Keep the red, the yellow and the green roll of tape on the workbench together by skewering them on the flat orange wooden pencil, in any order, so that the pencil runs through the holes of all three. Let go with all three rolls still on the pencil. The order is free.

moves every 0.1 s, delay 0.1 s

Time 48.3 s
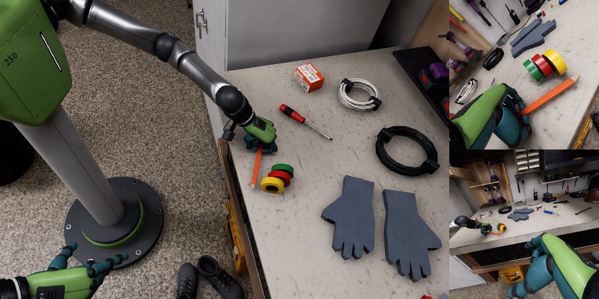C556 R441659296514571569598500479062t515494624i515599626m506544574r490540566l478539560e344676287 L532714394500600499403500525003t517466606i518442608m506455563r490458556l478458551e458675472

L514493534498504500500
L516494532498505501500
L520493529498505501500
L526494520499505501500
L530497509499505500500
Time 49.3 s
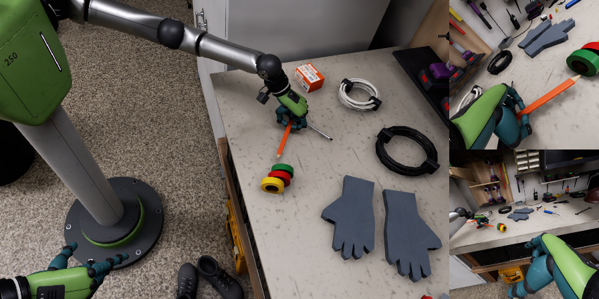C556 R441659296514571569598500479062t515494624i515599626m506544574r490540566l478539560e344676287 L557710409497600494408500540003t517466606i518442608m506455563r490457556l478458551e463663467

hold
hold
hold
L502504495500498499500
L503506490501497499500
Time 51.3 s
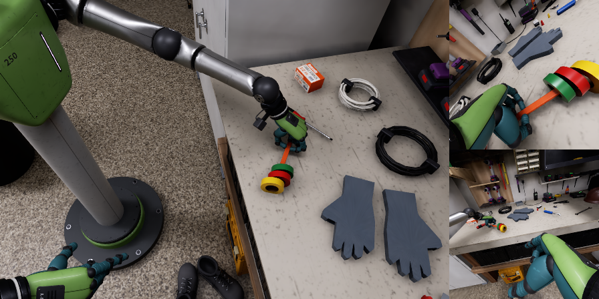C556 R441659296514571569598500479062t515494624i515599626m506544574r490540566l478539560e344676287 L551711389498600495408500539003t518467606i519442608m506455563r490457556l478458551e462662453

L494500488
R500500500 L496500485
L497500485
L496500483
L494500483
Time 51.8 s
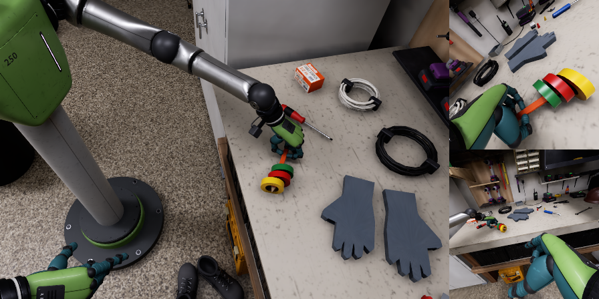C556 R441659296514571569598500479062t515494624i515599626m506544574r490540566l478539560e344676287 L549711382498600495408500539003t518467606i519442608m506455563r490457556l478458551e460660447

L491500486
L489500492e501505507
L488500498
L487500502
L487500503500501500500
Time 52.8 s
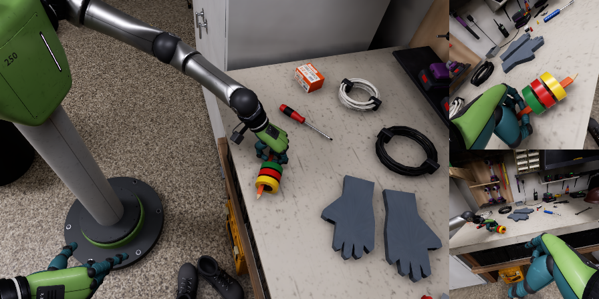C556 R441659296514571569598500479062t515494624i515599626m506544574r490540566l478539560e344676287 L537712379498600495408501539003t519467606i519442608m506455563r490457556l478458551e460668457

L504508499
L504508499500499500500
L502506499
hold
hold
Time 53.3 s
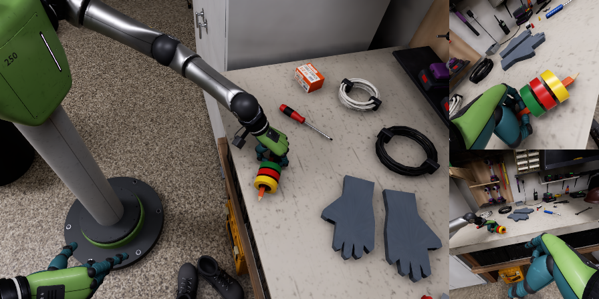C556 R441659296514571569598500479062t515494624i515599626m506544574r490540566l478539560e344676287 L538715378498600495407500536003t518467606i519442608m506455563r490457556l478458551e459668454

hold
Lt500497499i501504498
L501500501t499500500i500501500
Lt500501500i500499500
Lt500502500i499498500
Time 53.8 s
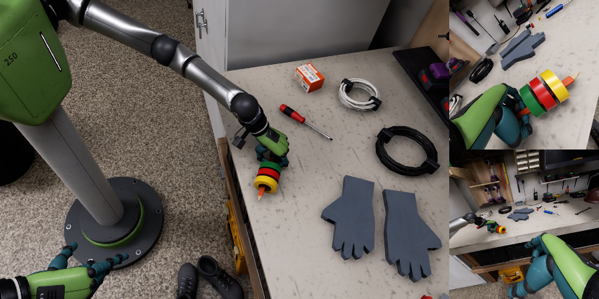C556 R441659296514571569598500479062t515494624i515599626m506544574r490540566l478539560e344676287 L538715379498600495407500536004t518467607i519441608m506455563r490457556l478458551e459668454

Lt501503500i500498499
Lt500503501i500497500
Lt499508500i499491500m500501504r500502504l500501501
Lt498508500i498490500m500501506r500501504l500502505
Lt499506500m500500506r500502507l500501504
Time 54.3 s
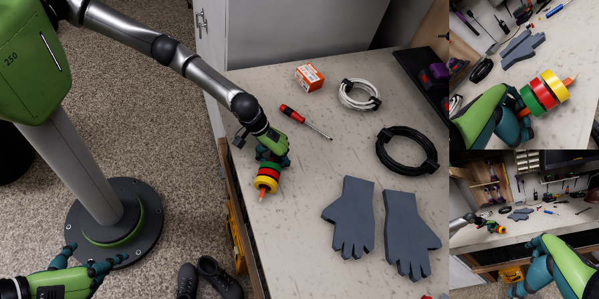C556 R441659296514571569598500479062t515494624i515599626m506544574r490540566l478539560e344676287 L538715379498600495407500536014t518474607i518434608m506456565r490458558l478459552e460668454

Lt499502500m500500506
Lm500500505r500501505l500500502
Lr500500502
Lm500500502r500500502
Ll501500502
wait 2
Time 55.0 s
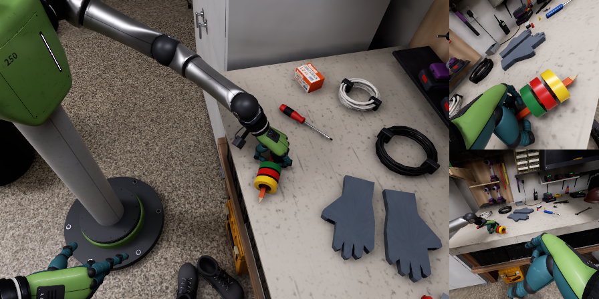C556 R441659296514571569598500479062t515494624i515599626m506544574r490540566l478539560e344676287 L538715379498600495407500536020t517478607i517429607m506456574r490460566l478460558e460668454

L500495502t500503499i500497500l500501501
L501487505
L501480508t500502500
L500475509
L497471511
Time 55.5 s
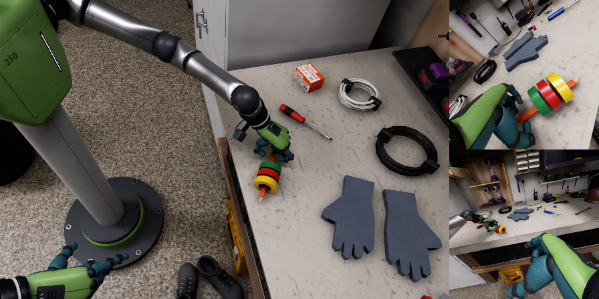C556 R441659296514571569598500479062t515494624i515599626m506544574r490540566l478539560e344676287 L538709381498600495407500536025t517481606i517426608m506456574r490460566l478461559e460667457

L493468514
L489467516e506492523
L488466517
L489466516
L489468515
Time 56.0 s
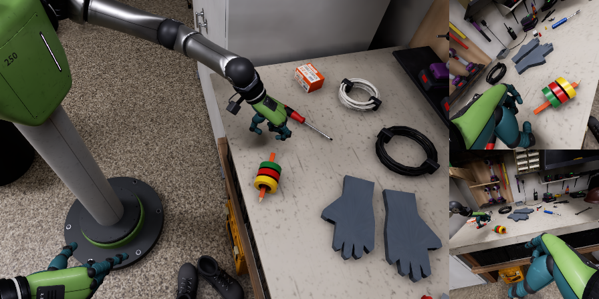C556 R441659296514571569598500479062t515494624i515599626m506544574r490540566l478539560e344676287 L534691389498600495407500536025t516481607i517426608m506456574r490460566l478461559e463664468

L491474512
L494482509
L496489505
L498495503
hold
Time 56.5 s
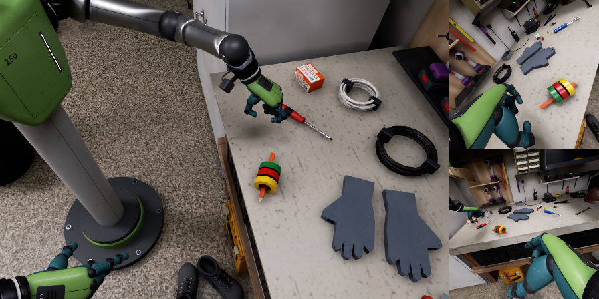C556 R441659296514571569598500479062t515494624i515599626m506544574r490540566l478539560e344676287 L530680394498600495407500536025t516481607i517426608m506456574r490460566l478461559e464661474

hold
hold
hold
hold
hold
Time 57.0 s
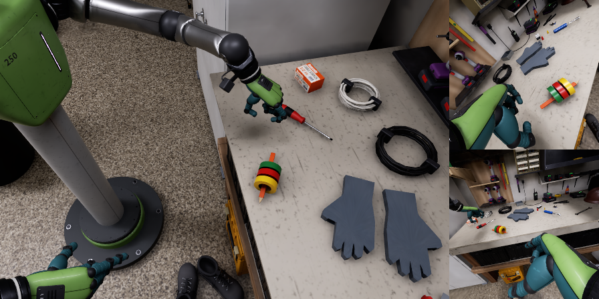C556 R441659296514571569598500479062t515494624i515599626m506544574r490540566l478539560e344676287 L530680395498600495407500536025t516481607i517426608m506456574r490460566l478461559e464660474

hold
hold
hold
hold
hold
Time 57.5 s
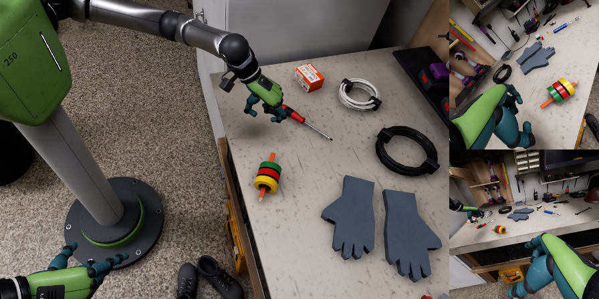C556 R441659296514571569598500479062t515494624i515599626m506544574r490540566l478539560e344676287 L530680395498600495407500536025t516481607i517426608m506456574r490460566l478461559e464660474

done
